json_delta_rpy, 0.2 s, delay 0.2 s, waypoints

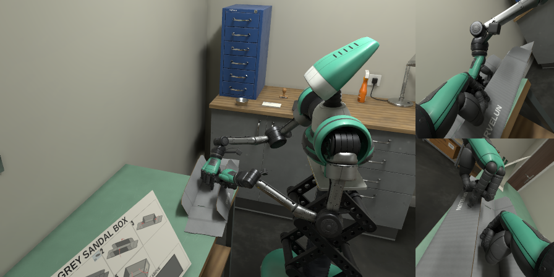R 514 -13 16, 5 12 -99, 32 94 13, 0, tips 21 44 81, 17 51 125, 6 43 74, -10 40 66, -22 39 60. L 450 42 60, 26 -30 -92, -60 69 -40, 0, tips 21 -44 80, 17 -47 124, 7 -43 75, -10 -41 66, -22 -39 60. Base. Camera 438 1374 926, 7 -90 -43, -100 -8 2

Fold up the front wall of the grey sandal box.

{"right": {"position": {"x": -2.4, "y": -2.5, "z": -15.4}, "rotation": {"roll": -1.1, "pitch": 0.9, "yaw": 0.2}, "thumb": {"thumb_x": 0.0, "thumb_y": 0.1, "thumb_z": 0.1}, "index": {"index_x": 0.1, "index_y": 1.0, "index_z": 0.5}, "middle": {"middle_x": 0.1, "middle_y": -0.2, "middle_z": 0.4}, "ring": {"ring_x": 0.0, "ring_y": 0.0, "ring_z": -0.1}, "little": {"little_x": 0.3, "little_y": 0.3, "little_z": 0.4}}, "left": {"position": {"x": -48.5, "y": 45.3, "z": 8.0}, "rotation": {"roll": 0.1, "pitch": -0.1, "yaw": -4.6}, "thumb": {"thumb_x": 0.5, "thumb_y": 0.2, "thumb_z": 0.4}, "index": {"index_x": -1.7, "index_y": -9.4, "index_z": 2.4}, "middle": {"middle_x": 0.0, "middle_y": 0.0, "middle_z": -0.1}, "ring": {"ring_x": 0.4, "ring_y": 0.3, "ring_z": 0.9}, "little": {"little_x": 0.1, "little_y": 0.2, "little_z": -0.1}}, "base": {"forward": -0.2, "left": -0.5, "turn_left": 0.0}}
